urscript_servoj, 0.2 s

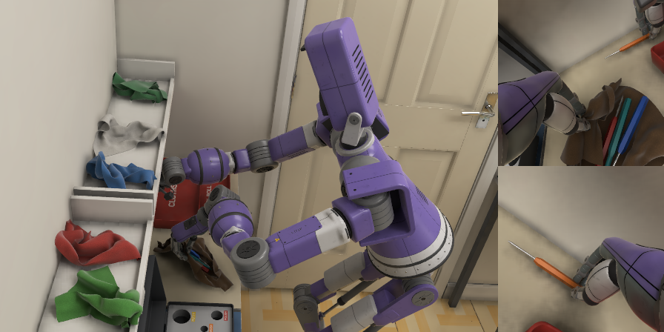R joints 75 17 -37 57 19 -45 23, 718 -173 19, 18 0 -98, 98 5 18, 8, tips 16 34 125, 22 57 126, 4 57 126, -13 51 121. L joints 99 24 -93 103 31 -87 97, 529 26 68, 0 0 -100, -98 -22 0, 0, tips 15 -37 126, 21 -53 126, 4 -50 127, -13 -47 122. Torso joints 377. Base. Camera 472 1266 1305, -7 -80 -59, -100 1 9
servoj([1.3006, 0.3032, -0.6391, 1.0010, 0.3391, -0.7829, 0.3933]) # right
rq_move(235) # right
set_thumb([0.016, 0.034, 0.125]) # right
set_index([0.022, 0.057, 0.126]) # right
set_middle([0.004, 0.057, 0.126]) # right
set_ring([-0.013, 0.051, 0.121]) # right
servoj([1.7215, 0.4188, -1.6230, 1.7940, 0.5386, -1.5144, 1.6867]) # left
rq_move(255) # left
set_thumb([0.015, -0.037, 0.126]) # left
set_index([0.021, -0.053, 0.126]) # left
set_middle([0.004, -0.050, 0.127]) # left
set_ring([-0.013, -0.047, 0.122]) # left
set_torso([0.377])
set_base([0.000, 0.000, 0.0000])

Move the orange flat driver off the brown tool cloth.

servoj([1.3003, 0.3039, -0.6388, 1.0021, 0.3396, -0.7833, 0.3931]) # right
rq_move(233) # right
set_thumb([0.016, 0.034, 0.124]) # right
set_index([0.022, 0.058, 0.126]) # right
set_middle([0.004, 0.058, 0.126]) # right
set_ring([-0.013, 0.052, 0.121]) # right
set_thumb([0.017, -0.059, 0.117]) # left
set_index([0.020, -0.041, 0.121]) # left
set_middle([0.004, -0.042, 0.122]) # left
set_ring([-0.013, -0.048, 0.122]) # left
set_base([0.000, 0.000, 0.0001])
